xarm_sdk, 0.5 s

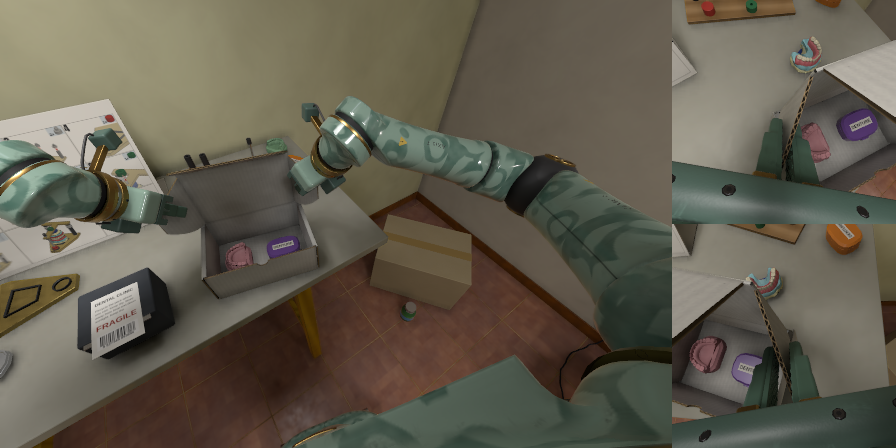R 546 -93 171, 53 27 -80, 46 -89 0, 13. L 550 156 175, 50 -33 -80, -55 -83 0, 6. Base. Camera 140 -25 520, 62 -21 -76, -32 -95 0
right.set_servo_cartesian([546.2, -93.4, 171.5, -179.9, -36.6, 27.3])
right.set_gripper_position(99)
left.set_servo_cartesian([549.8, 156.2, 174.6, -179.7, -36.8, -33.7])
left.set_gripper_position(45)
base.move(0.0, 0.0, 0.0)

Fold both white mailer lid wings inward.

right.set_servo_cartesian([538.7, -52.6, 173.1, -180.2, -35.7, 19.8])
right.set_gripper_position(220)
left.set_servo_cartesian([539.8, 110.5, 176.7, -179.7, -35.6, -19.9])
left.set_gripper_position(258)
base.move(0.1, -0.1, 0.0)
